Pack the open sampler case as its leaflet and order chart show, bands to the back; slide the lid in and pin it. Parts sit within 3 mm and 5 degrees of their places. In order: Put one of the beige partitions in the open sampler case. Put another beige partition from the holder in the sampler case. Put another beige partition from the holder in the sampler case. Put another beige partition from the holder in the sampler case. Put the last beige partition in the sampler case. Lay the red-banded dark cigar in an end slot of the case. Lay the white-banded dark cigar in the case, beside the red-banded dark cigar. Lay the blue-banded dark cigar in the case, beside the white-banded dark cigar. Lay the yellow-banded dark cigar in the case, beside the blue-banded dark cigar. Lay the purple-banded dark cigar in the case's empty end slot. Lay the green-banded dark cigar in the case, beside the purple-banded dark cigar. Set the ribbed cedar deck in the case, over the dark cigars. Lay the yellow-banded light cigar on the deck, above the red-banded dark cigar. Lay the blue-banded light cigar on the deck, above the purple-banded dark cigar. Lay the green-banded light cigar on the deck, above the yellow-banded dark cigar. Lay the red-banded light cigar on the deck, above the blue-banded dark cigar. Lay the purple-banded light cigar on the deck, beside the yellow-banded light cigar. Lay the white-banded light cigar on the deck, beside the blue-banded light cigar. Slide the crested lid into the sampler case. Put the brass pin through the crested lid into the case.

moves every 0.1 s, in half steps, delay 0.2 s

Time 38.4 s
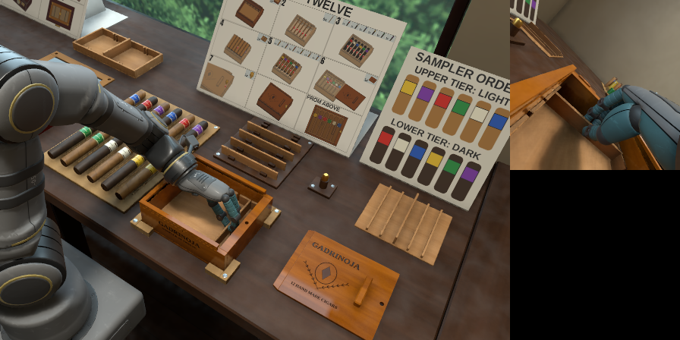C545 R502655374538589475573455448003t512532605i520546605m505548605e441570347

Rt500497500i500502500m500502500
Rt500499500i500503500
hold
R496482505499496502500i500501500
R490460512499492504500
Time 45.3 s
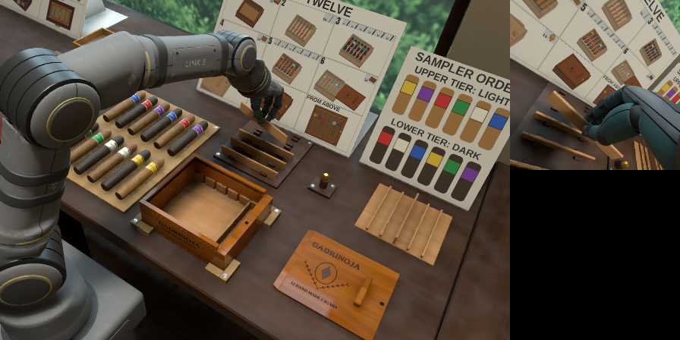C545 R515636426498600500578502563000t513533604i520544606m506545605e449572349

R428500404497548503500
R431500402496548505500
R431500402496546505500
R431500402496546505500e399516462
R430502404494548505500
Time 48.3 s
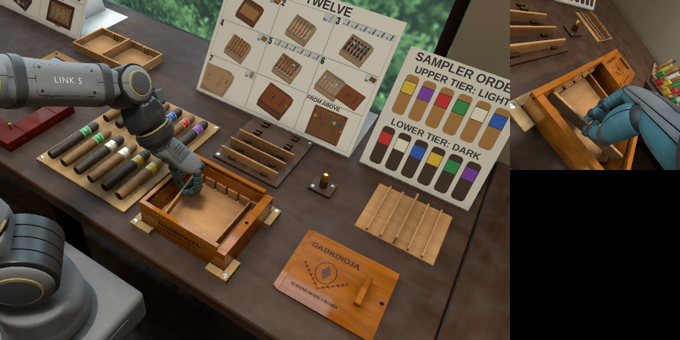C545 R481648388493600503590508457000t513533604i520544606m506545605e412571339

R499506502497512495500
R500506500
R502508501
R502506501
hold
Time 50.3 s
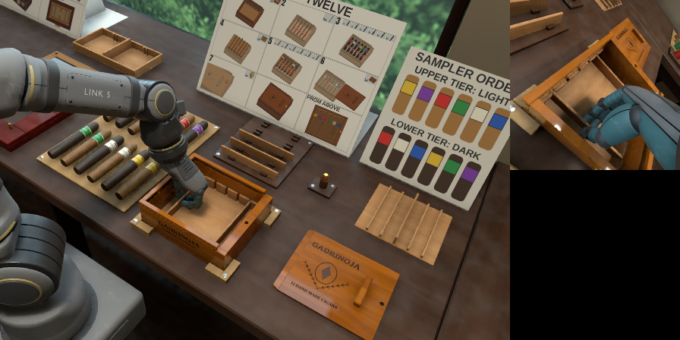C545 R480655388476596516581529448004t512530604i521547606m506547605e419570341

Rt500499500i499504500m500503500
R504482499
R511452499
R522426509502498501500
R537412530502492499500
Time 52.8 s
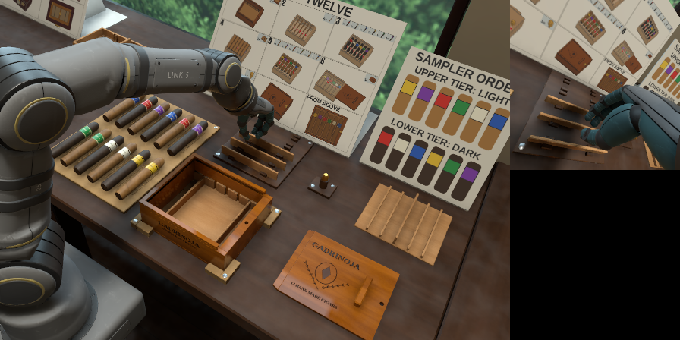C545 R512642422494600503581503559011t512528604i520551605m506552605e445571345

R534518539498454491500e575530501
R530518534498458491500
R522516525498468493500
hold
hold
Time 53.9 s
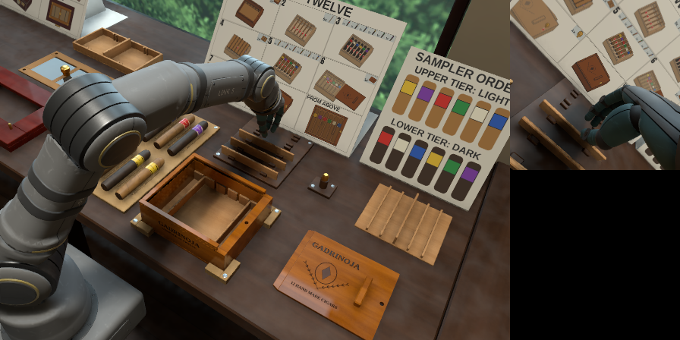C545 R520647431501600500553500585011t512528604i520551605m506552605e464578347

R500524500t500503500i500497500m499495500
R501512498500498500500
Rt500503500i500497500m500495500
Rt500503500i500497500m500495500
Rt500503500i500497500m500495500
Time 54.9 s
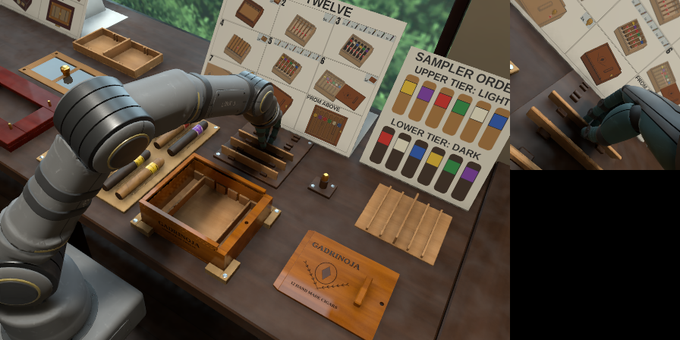C545 R519654431500600500553500585003t512530605i520545606m505546606e466579348

Rt501511496i499496497m500494497e483494516
Rm499494497e478492518
R500478500501502498500m499493497
R499452498501506498500i499496499
R495426490500516500500
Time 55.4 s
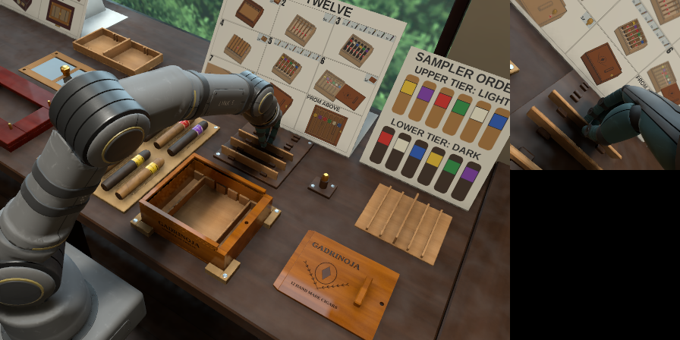C545 R519654431500600500553501585000t513532604i520545604m506545605e464579350

R489414482500528500500
R480420469500540500500
R469434455500546500500
R457456439500548500500
R449474426500548500500
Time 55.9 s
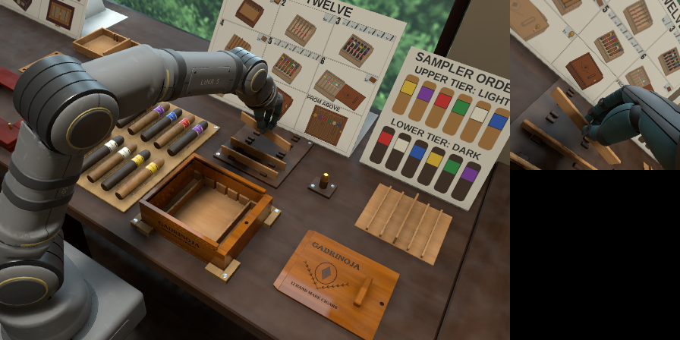C545 R518641429500600500563500577000t513532604i520545605m506544606e454574349

R443488418500546500500
R439496415500546500500
R438500413499548502500
R438500413499548502500
R438500413498548501500
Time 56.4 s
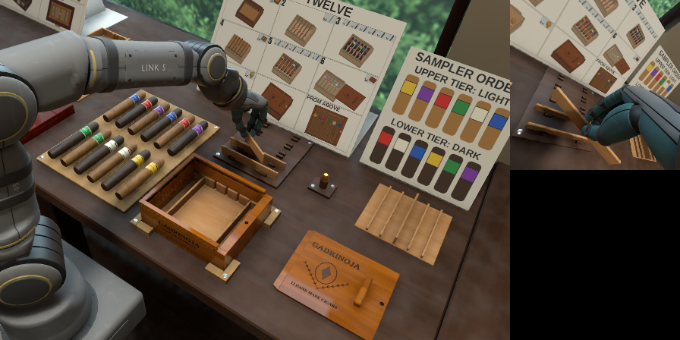C545 R507635414500600501585499552000t513532604i520545605m506544606e435569342

R438500415498548501500
R438500415498548501500
R439500415498546501500
R445510423498544501500e427526470
R455522439498542501500e453520476
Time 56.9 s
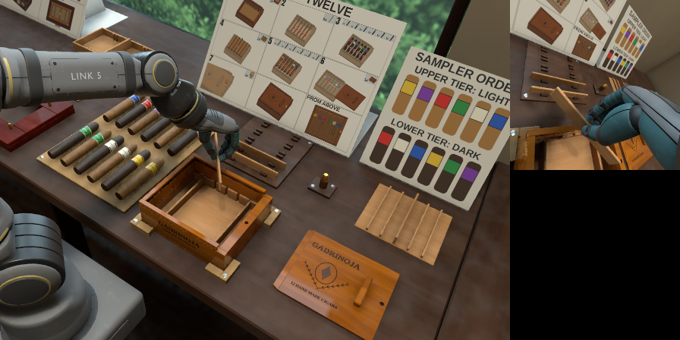C545 R494635396500600501598500520000t513532604i520545605m506544606e415571334

R471536462499540502500e481508494
R489546482499540502500e504498516
R497546495500542500500e518490532
R502542501498542499500
R502534501498540499500
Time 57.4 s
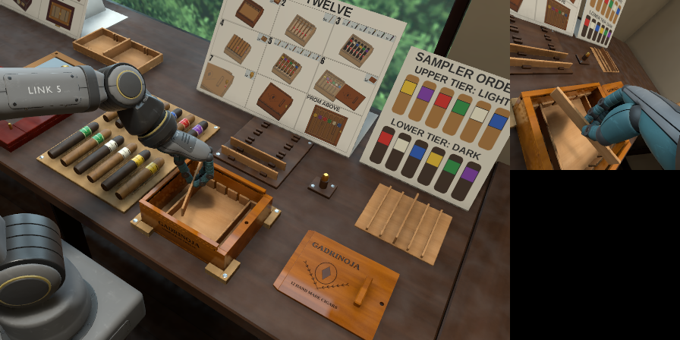C545 R486640385500600501599500490000t513532604i520545605m506544606e405574331

R502528501500536500500t499509497m499493496
R502518501500526500500
hold
hold
hold
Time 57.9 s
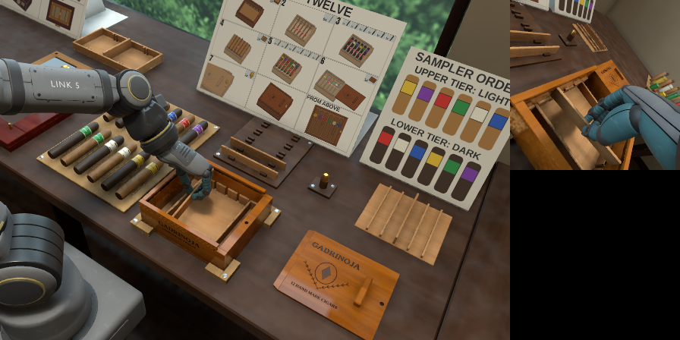C545 R486647385500600500593500464000t513532604i520545605m505543605e411572338

hold
R502504501499506498500
R502506501498510493500
R502508501
R502508501499506496500
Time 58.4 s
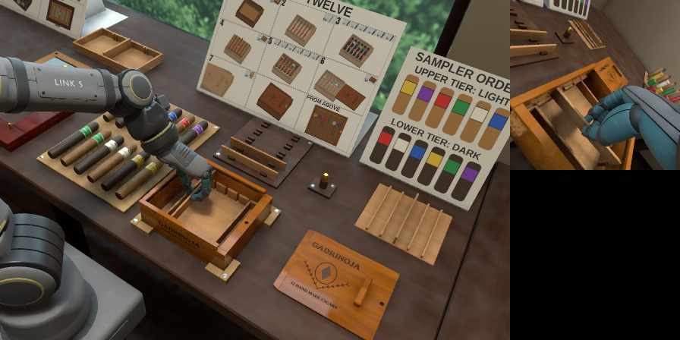C545 R486648385501600500592499460000t513532604i520545605m505543605e412572338

R502508501i500497499
R502508501
R502506501
hold
hold
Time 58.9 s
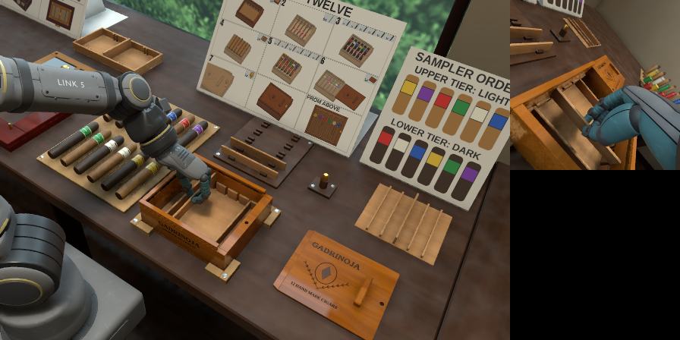C545 R486649385504600499590496457000t512532604i520545605m505543605e413571340

hold
R502502501
R504502499
hold
hold
R502500501
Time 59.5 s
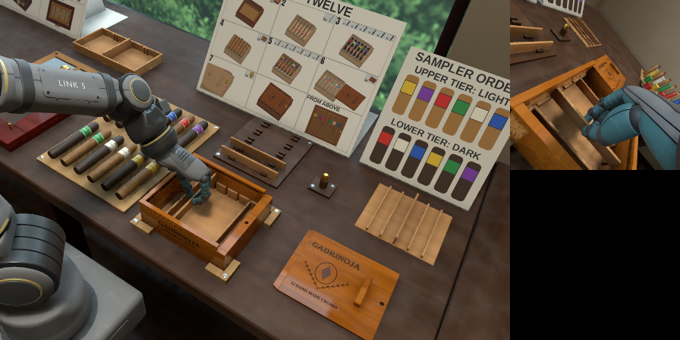C545 R486650384504600499590496457000t512532604i520545605m505543605e413571340

hold
hold
R504500499
R504502499
hold
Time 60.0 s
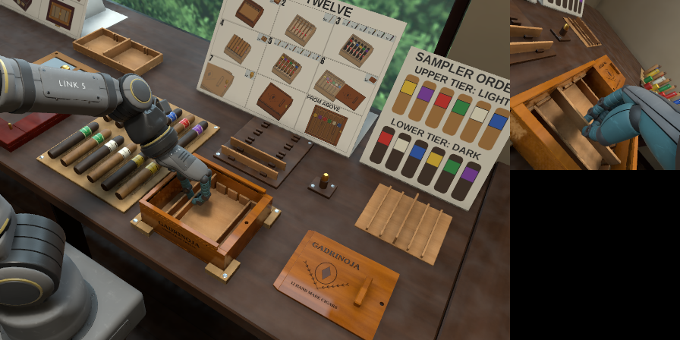C545 R486650384504600499590496457000t512532604i520545605m505543605e413571340

hold
hold
R502510501494500498500
R499518502491500495500
R499526502492500493500
R499526502494500492500t500507498i499498499m500494497
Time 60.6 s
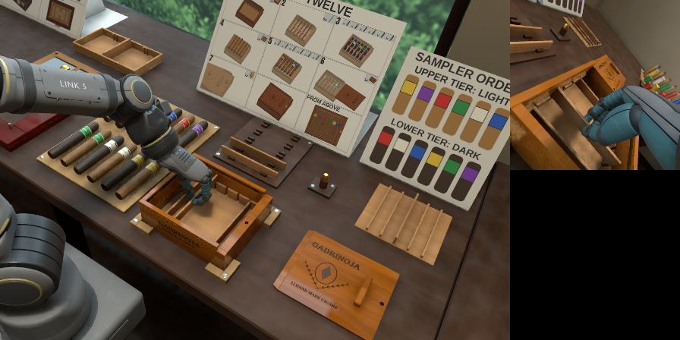C545 R486650384504600498590496457000t512532604i520545605m505543605e414571340

R499518502t500502499i500499500m500498499
R500510500499498498500t500499500i500501500m500501500
Rt500499500i500501500
Rt500498500i500502500m500502500
Rt500498500i500503500m500503500
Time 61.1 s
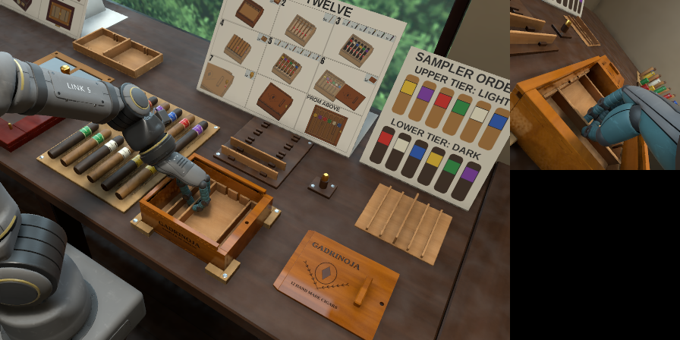C545 R486655384508599494590490457002t513531604i520546605m505544605e417570342

Rt500498500
Rt500499500i500502500m500504500
hold
R501486502500498500500i500501500
R501462504500492500500
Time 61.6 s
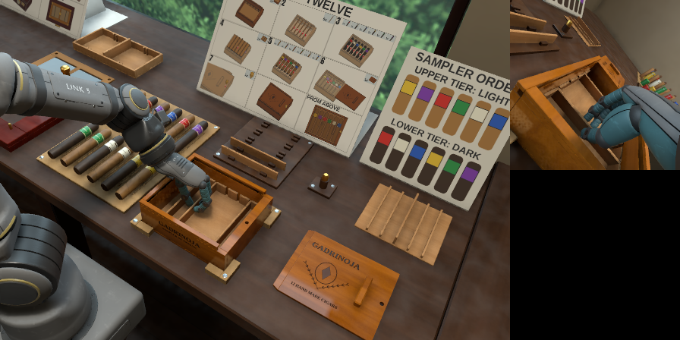C545 R486655384508599494590490458008t512528604i520549605m505548605e417570342

R503444509499482502500
R510438515499470504500
R520446525498460506500t500499500i500502500m500502500
R527456535498454506500
R535470544498450506500i500501500
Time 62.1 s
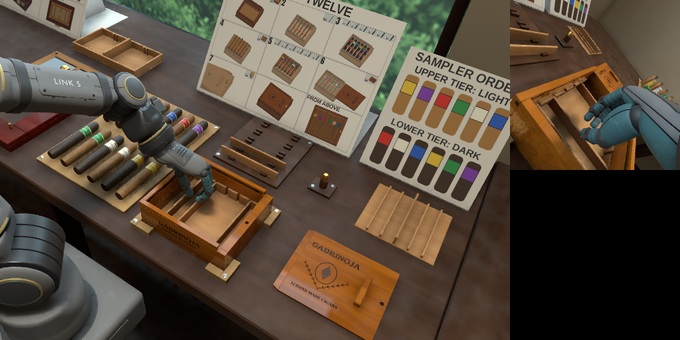C545 R486647386508600495593491466009t512528604i520550605m505550605e412571339

R538480549499448504500t500499500
R542488550499448504500
R541492552499448504500
R543496552499450504500
R543500552501450504500
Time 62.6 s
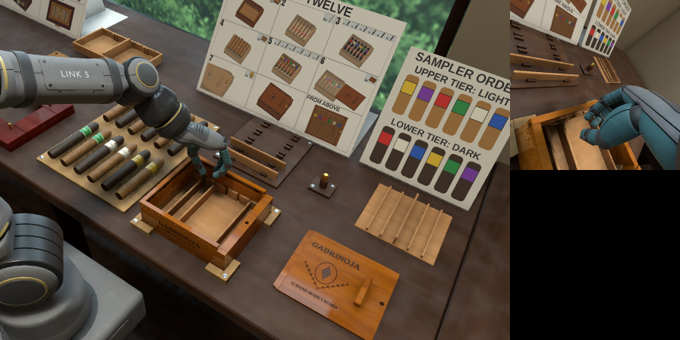C545 R493641394506600496600494500012t512527604i520551605m505552605e415570337

R543502552501450504500
R541504552501450504500
R541508552501450502500
R541510552501450502500
R541512552501450502500
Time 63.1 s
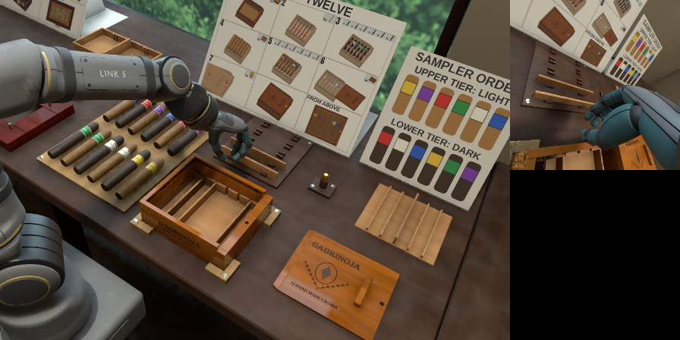C545 R501641405503600497594498535012t512527604i520551605m505552605e427569339

R542512550501448502500
R542514550501448502500
R542516550503448503500
R540516547503452503500
R534518541503456503500
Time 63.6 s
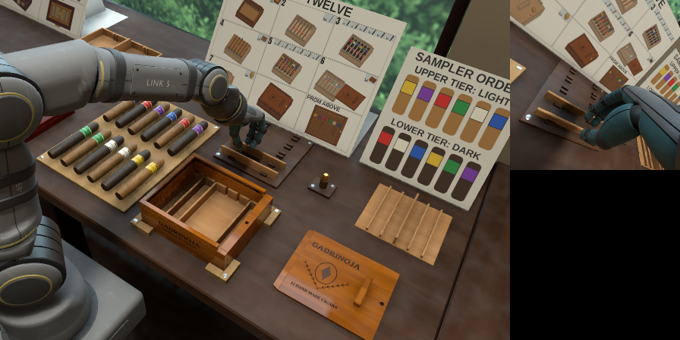C545 R509643416502600498575500566012t512527604i520551605m505552605e439569344

R524514532502466501500
R515508519502480501500
hold
hold
hold
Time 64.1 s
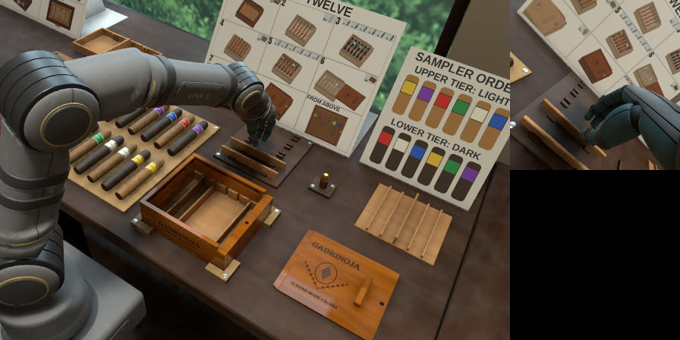C545 R515646424500600500554500584012t512527604i520551605m505552605e452573348

R500500500
hold
hold
R500500500
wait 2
R498522499500502500500
R496540499
R496548499500502500500
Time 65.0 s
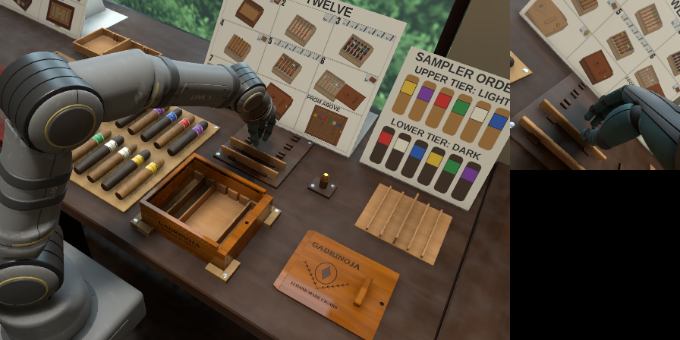C545 R515647424500600500553500585012t512527604i520551605m505552605e452573348

R498540499t500503500i500497500m500497500
R500526500t500505500i500495500m500495500
Ri500495500m500494500
R502504501500498500500t500504500i500495500m500494500
Rt500504500i500495500m500494500
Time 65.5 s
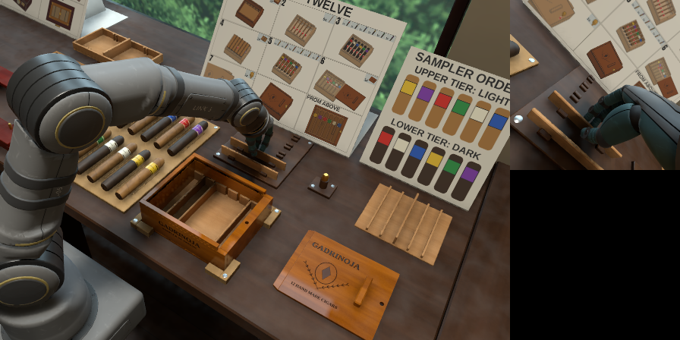C545 R514654424500600500554500584006t512530604i520548605m505548606e454574349

Rt500501500i500498500m500499499
Rt501505498i499498499m500498498
Rt501510496i498497498m499496497
Rt501511496i498496498m499495497
hold
